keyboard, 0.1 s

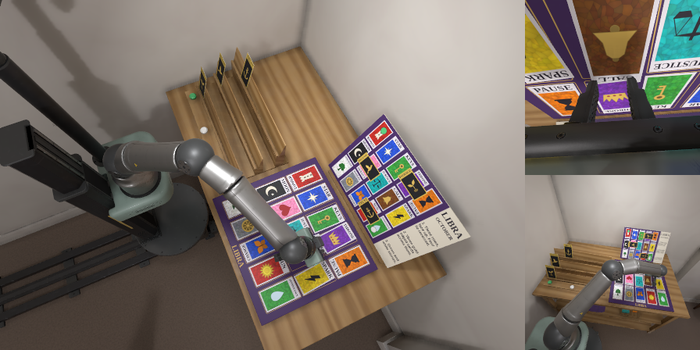R 186 1020 166, 46 87 19, -38 0 92, 34. Camera 1860, 0 92 38, 100 0 0

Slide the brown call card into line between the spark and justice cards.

> a8 f2 s1 e1
